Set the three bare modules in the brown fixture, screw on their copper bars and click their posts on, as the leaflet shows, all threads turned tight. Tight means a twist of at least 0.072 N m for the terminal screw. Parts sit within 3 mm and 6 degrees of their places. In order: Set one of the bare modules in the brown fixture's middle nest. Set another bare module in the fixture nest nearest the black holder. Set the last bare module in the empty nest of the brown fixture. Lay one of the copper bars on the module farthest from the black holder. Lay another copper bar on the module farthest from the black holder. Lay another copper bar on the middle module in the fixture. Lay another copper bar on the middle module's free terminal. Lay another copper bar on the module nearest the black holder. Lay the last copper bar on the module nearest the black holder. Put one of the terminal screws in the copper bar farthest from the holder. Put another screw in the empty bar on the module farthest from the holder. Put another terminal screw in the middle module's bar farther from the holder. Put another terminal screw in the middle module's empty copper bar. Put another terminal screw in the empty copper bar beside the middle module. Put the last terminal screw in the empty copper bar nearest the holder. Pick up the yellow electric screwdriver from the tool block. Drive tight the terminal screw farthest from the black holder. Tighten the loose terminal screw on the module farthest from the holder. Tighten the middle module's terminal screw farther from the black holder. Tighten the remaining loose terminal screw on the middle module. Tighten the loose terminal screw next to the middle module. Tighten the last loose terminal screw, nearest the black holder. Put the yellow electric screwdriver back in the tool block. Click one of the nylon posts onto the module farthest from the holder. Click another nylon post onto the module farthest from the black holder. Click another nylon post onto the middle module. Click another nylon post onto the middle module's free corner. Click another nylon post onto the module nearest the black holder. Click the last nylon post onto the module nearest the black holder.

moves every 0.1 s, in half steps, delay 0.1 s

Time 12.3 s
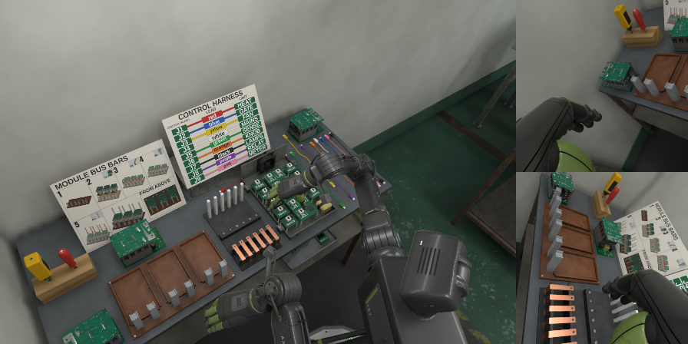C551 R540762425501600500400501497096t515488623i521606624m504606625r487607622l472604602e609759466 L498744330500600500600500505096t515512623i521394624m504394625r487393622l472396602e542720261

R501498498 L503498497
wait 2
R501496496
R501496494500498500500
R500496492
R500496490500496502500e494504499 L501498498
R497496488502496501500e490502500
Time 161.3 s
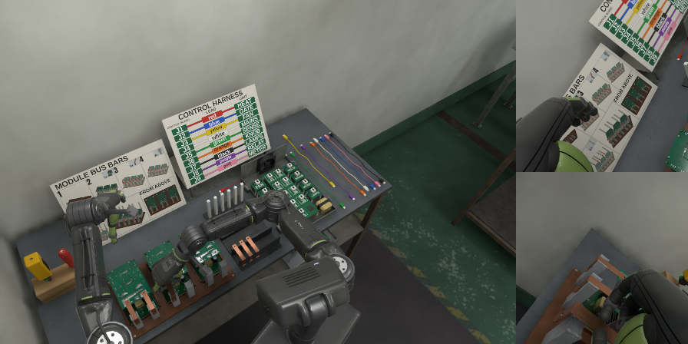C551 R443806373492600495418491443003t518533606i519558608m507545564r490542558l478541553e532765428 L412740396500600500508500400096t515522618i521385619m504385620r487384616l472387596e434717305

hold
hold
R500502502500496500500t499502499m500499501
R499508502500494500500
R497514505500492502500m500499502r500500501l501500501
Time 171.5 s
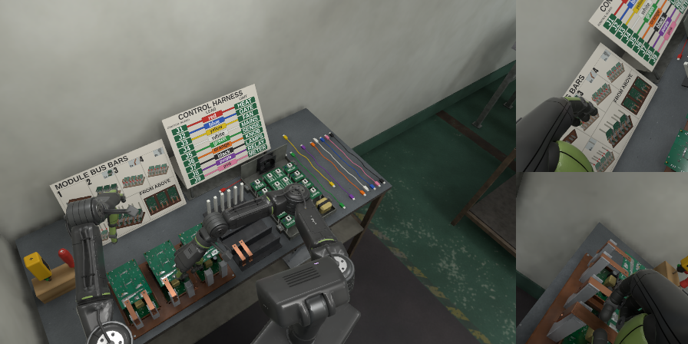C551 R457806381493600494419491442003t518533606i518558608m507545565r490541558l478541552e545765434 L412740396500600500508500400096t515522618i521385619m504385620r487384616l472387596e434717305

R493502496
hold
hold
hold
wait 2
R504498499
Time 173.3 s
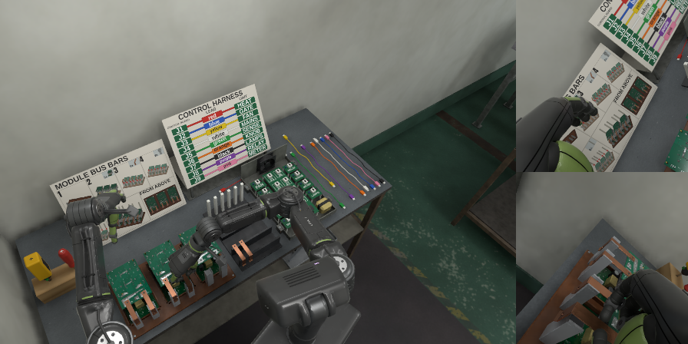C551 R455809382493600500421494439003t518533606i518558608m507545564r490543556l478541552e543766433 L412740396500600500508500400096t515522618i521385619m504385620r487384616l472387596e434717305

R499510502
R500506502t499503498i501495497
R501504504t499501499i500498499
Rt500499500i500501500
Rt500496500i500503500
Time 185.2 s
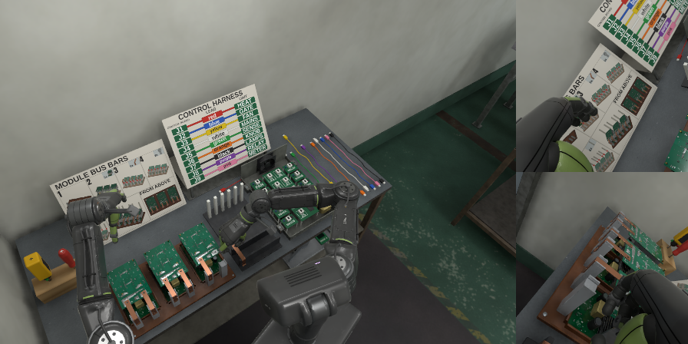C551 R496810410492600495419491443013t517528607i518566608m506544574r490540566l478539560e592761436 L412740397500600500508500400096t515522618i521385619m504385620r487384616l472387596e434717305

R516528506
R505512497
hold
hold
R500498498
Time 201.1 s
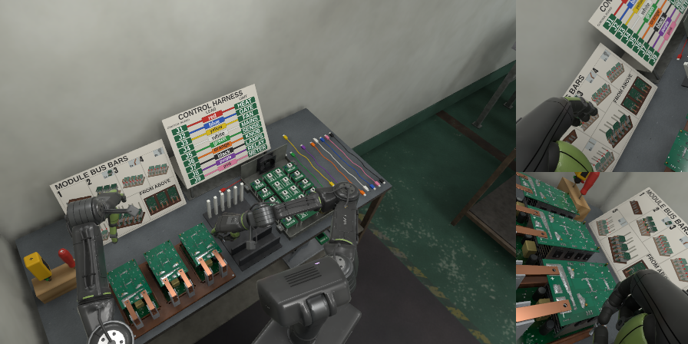C551 R481804413483598503403482518000t518537606i519554608m507545565r490542558l478541553e584765437 L412740397500600500508500400096t515522618i521385619m504385620r487384616l472387596e434717305

R416498425500498500500m500499502
R419498427m500500502l500500501
R416498425e379518484
R416498425e381512475
R416498425e385512466
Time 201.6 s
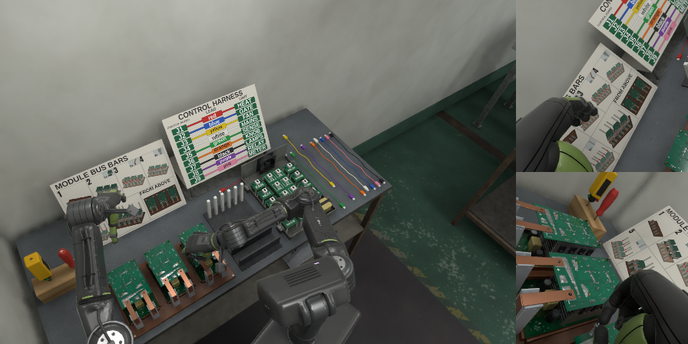C551 R458804393483598503403483517000t518537606i519554608m507544567r490541560l478540554e551771434 L412740396500600500508500400096t515522618i521385619m504385620r487384616l472387596e434717305

R419498427e391512456
R421498426i501497499e398506450
R418496425t501503498i501497498e403500445
R419496427m500500499r500500499l501500499e407498438
R417498427t500504498i500496498m500500498e414498432
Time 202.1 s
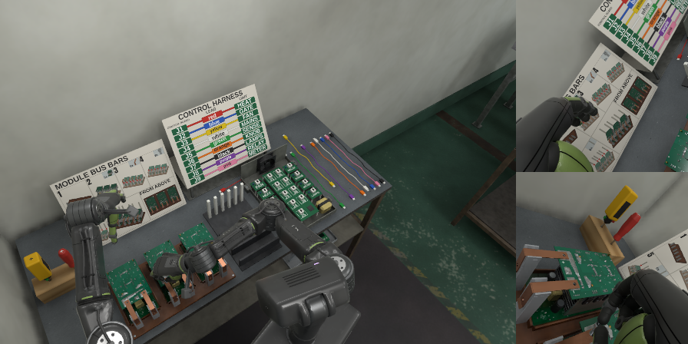C551 R438804375483599503403483517000t518537606i519554608m507544568r490541560l478540554e529772424 L412740396500600500508500400096t515522618i521385619m504385620r487384616l472387596e434717305

R419498427r500501498e421498426
R425500434m500500498l500501499e431494428
R433504442e442482436
R451508460499500502500e459474456
R472510478e478478476
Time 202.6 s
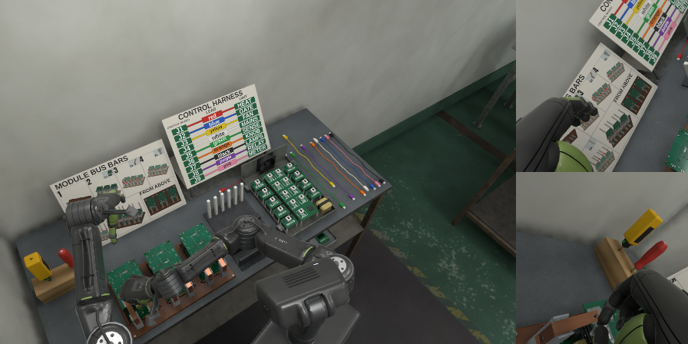C551 R416805357483599504403483517000t518537606i519554609m507544565r490542558l478541553e506768403 L411740396500600500508500400096t515522618i521385619m504385620r487384616l472387596e434717305

R490508494e489486490
Rt501503499i501497498
Rt501502499i501498498m500500501
Rm500500502r500499501l500499501
Rr500499502
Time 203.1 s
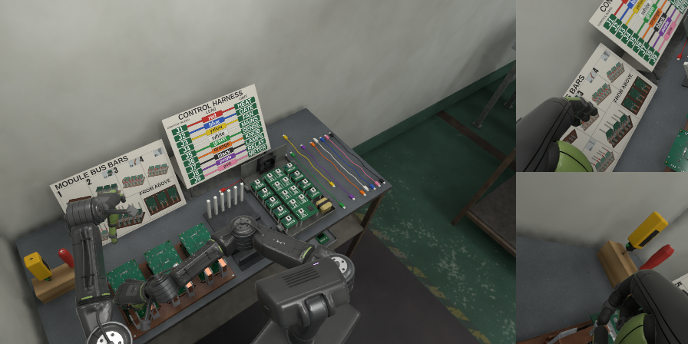C551 R415806356482598503403482517000t518537606i519554608m507544566r490542558l478541553e505766402 L412740396500600500508500400096t515522618i521385619m504385620r487384616l472387596e434717305

Rm500500502l501499502
R504498501
R507498502
hold
hold
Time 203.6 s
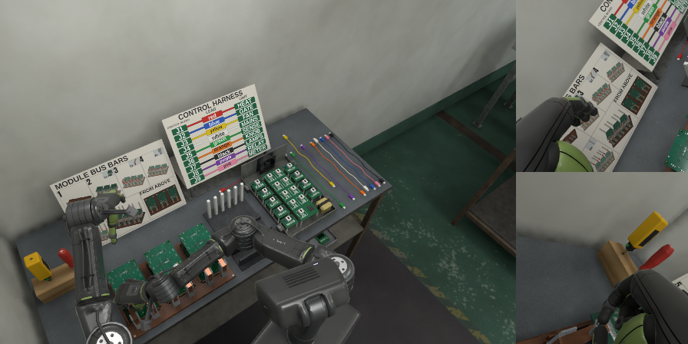C551 R415806356482598503403482517000t518537606i519554608m507544567r490541560l479540555e506766402 L412740396500600500508500400096t515522618i521385619m504385620r487384616l472387596e434717305

hold
R500498502501500504500
R499496506502500508500
R500498510503502512500
R499498513504500516500
R497496513504500518500
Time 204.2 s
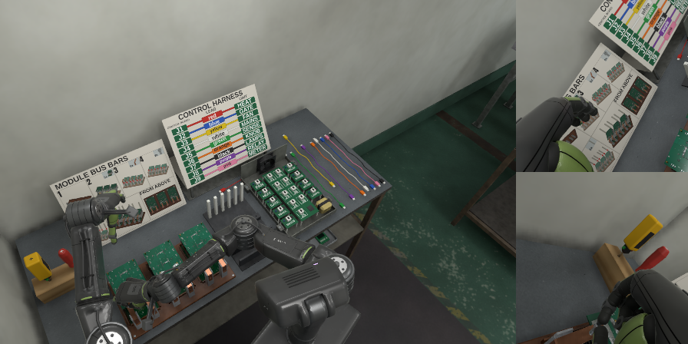C551 R414806357477597504404477517000t518537606i519554608m507544568r490541560l479540555e507767403 L412740396500600500508500400096t515522618i521385619m504385620r487384616l472387596e434717305

R496496511504500518500
R496498511504500516500
R498498511503500514500
R499500506
R499502504501500504500
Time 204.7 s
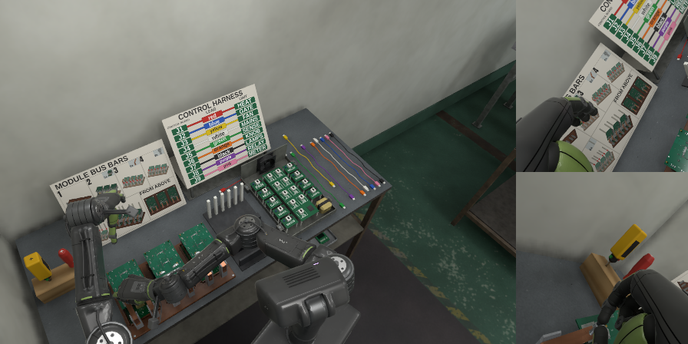C551 R412806361463593508409462516000t518537606i519554608m507544568r490541560l479540555e510771406 L412740396500600500508500400096t515522618i521385619m504385620r487384616l472387596e434717305

hold
hold
R502498501
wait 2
R502500501
R500500502
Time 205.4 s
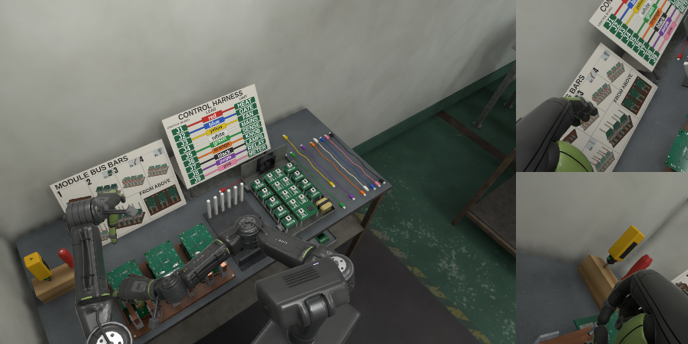C551 R411807361462592508409461516000t518537606i519554608m507544568r490541560l479540555e510772406 L412740396500600500508500400096t515522618i521385619m504385620r487384616l472387596e434717305

R499502502
R499502502
R500504502
R504502501
R504502501
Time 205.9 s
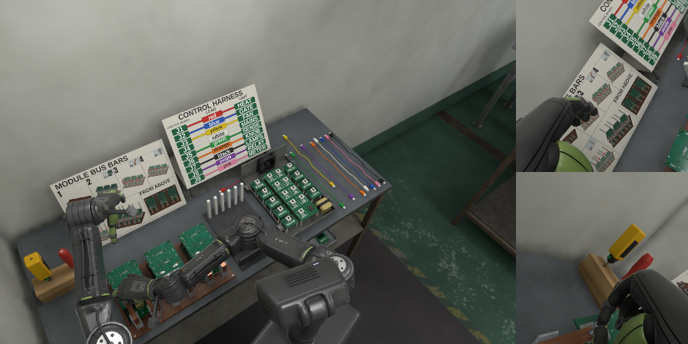C551 R411808362462592508409461516000t518537606i519554608m507544568r490541560l479540555e510772406 L412740396500600500508500400096t515522618i521385619m504385620r487384616l472387596e434717305

hold
R502500501
R502500501
hold
hold
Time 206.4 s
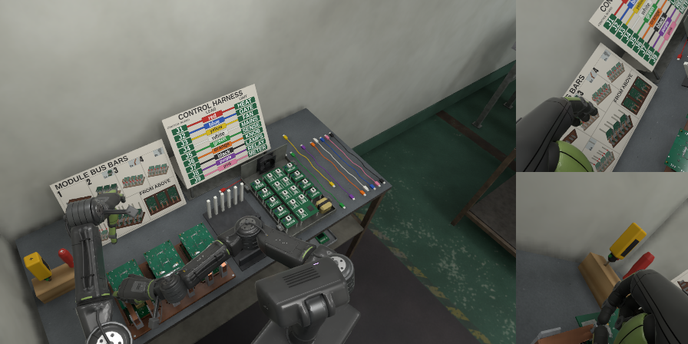C551 R411809362462592508409461516000t518537606i519554608m507544568r490541560l479540555e510773406 L412740396500600500508500400096t515522618i521385619m504385620r487384616l472387596e434717305

R504498499
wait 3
Rt500501500i500499500
R504500501t501500500i500499500
R504502501t500498500i500502500
Rt500495501i500505499
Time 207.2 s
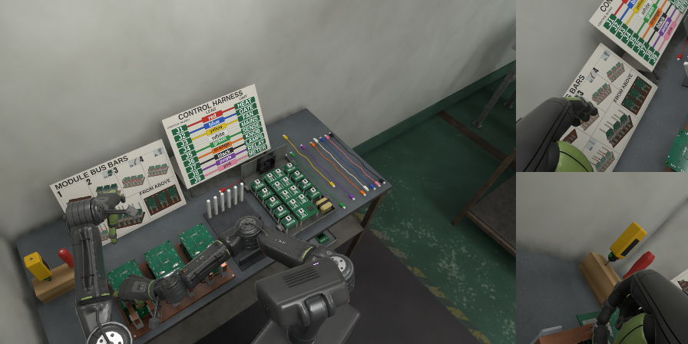C551 R411809362462592508409461516000t518536606i519554608m507544568r490541560l479540555e510773406 L412740396500600500508500400096t515522618i521385619m504385620r487384616l472387596e434717305

Rt499491500i499511499m500500502r500500501l500500501
Rt499495501m500499504r500500502l500499502
Rt499498499i498506500m500499505l500498503
R502496500m500500504r500500502
R502486500r500500502l500500502e496488501
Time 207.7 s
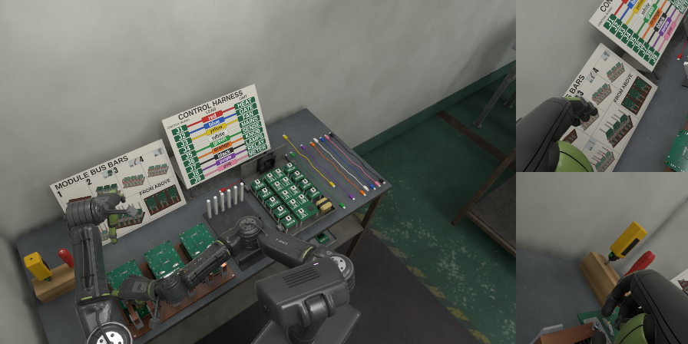C551 R411809362462592508409461516009t518530606i518565607m507543572r490541562l479539557e510773406 L412740396500600500508500400096t515522618i521385619m504385620r487384616l472387596e434717305

R504472501m500500502r500500502e498478507
R517464512500500498500r500500502l500500501
R537466526l501500501
R560478545499500496500r500499501
R576492558499500494500r500499501
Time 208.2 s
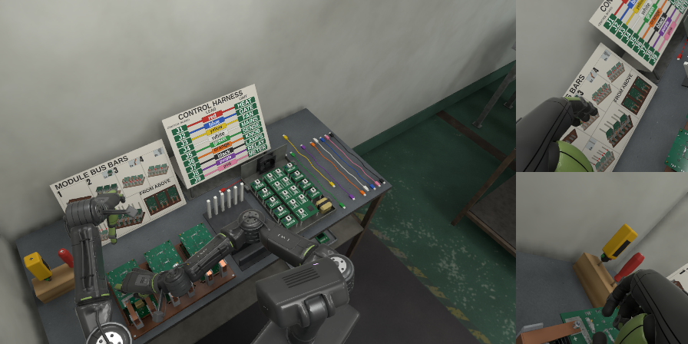C551 R418803368464593508408463516009t517530606i518565607m507543574r490541565l479539559e515769413 L412740396500600500508500400096t515522618i521385619m504385620r487384616l472387596e434717305

R583500564499500494500e571492565
R585502564499500494500r500500501
R585500564498500492500
R585502564498500492500
R585502564499500494500e592484548
